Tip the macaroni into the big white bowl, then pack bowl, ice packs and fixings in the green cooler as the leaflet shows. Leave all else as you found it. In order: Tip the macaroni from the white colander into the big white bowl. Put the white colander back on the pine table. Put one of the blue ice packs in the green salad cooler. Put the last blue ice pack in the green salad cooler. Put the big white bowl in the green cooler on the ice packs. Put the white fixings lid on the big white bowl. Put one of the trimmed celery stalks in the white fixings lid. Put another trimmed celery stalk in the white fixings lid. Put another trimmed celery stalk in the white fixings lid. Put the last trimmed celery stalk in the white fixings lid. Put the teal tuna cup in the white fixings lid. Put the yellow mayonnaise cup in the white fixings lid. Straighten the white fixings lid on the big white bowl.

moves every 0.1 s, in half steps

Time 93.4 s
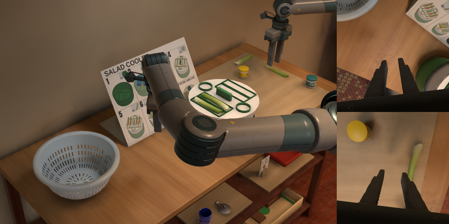C536 R629773716500600499577501563040e717697705 L501742559503598520512479597025e530678461

R551530566
R539522552
R524514529
hold
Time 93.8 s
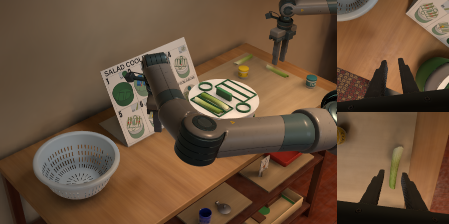C536 R636777727500600499578501563040e722699704 L501743559503598520512480597025e530678461

hold
hold
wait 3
R498498494
hold
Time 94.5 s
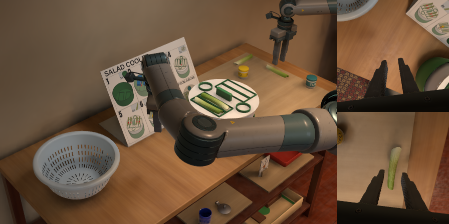C536 R636777727500600500578500562040e722699704 L501743559503598520512480597025e530678461

R498498494
hold
hold
hold
R501518497
